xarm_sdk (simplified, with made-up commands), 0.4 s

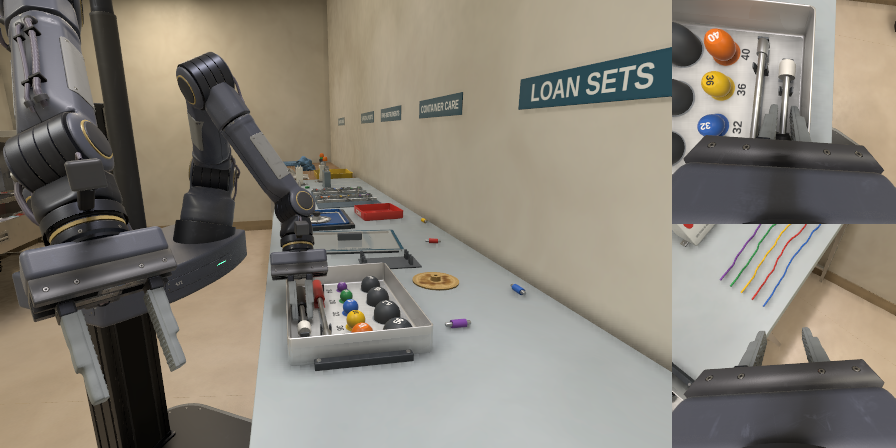R 533 -469 172, 57 -23 -79, -38 -93 0, 51. L 468 -63 23, 29 -48 -83, -86 -51 -1, 17. Base. Camera 807 -670 366, -39 89 -24, 92 39 -3
right.set_servo_cartesian([532.7, -468.5, 171.9, -179.8, -38.1, -22.3])
right.set_gripper_position(393)
left.set_servo_cartesian([468.3, -62.6, 23.2, -179.5, -34.1, -59.5])
left.set_gripper_position(132)
base.move(0.0, 0.0, 0.0)

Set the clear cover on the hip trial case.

right.set_servo_cartesian([532.6, -468.6, 171.9, -179.9, -38.1, -22.3])
left.set_servo_cartesian([467.9, -57.5, 58.9, -179.5, -34.0, -59.5])
base.move(-0.1, 0.0, 0.0)
